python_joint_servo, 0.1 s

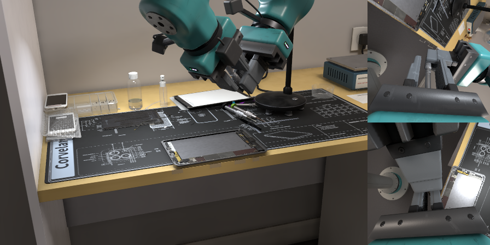R joints -12 55 71 26 61 -104, 703 -18 173, -15 66 -74, 98 22 0, 10. L joints -13 48 83 34 40 -1, 700 11 195, 15 -68 -71, 15 -70 70, 32. Camera 123 465 393, 80 -48 -37, -53 -85 -4
right.servo_j([-0.205, 0.956, 1.236, 0.456, 1.072, -1.808])
right.gripper.move(0.010)
left.servo_j([-0.227, 0.832, 1.451, 0.586, 0.690, -0.012])
left.gripper.move(0.032)

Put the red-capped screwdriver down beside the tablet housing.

right.gripper.move(0.000)
left.servo_j([-0.213, 0.786, 1.471, 0.566, 0.716, -0.001])
